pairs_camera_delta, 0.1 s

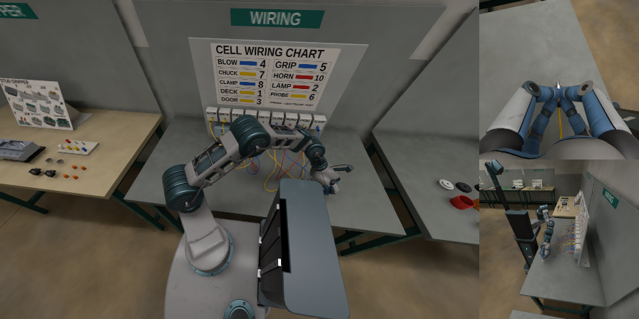R 408 139 725, 52 70 49, -82 57 5, 3, tips 0 -8 154, 9 0 154, 0 14 156, -17 0 157. Base. Head -83 52. Camera 736, 0 -62 -78

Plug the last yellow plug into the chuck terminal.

position x=-28 y=-40 z=-18 rotation rx=+0.5 ry=-10.2 rz=-4.0 grip=-3 thumb thumb_x=+0 thumb_y=+16 thumb_z=-10 index index_x=-26 index_y=+0 index_z=-19 middle middle_x=+0 middle_y=-31 middle_z=-22 ring ring_x=+33 ring_y=+0 ring_z=-23 | base forward=+0 left=+0 turn_left=+0.0
